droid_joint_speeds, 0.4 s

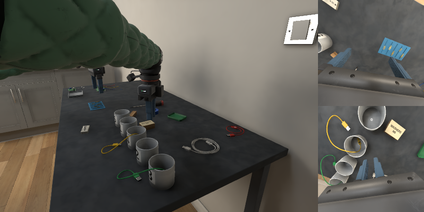R joints 119 45 -119 98 109 -80 98, 813 -274 112, 0 1 -100, 79 62 0, 18. L joints 98 43 -85 107 -82 98 -115, 740 152 137, 0 0 -100, 0 100 0, 110. Torso joints 465. Base. Camera 514 -776 360, 52 78 -34, 83 -56 -1

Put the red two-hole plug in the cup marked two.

[0.00, 0.01, 0.00, 0.01, 0.00, 0.00, 0.00, 0.84, 0.00, 0.00, 0.00, 0.01, 0.00, 0.00, 0.00, 0.00, 0.000, 0.134, -0.023, 0.002]
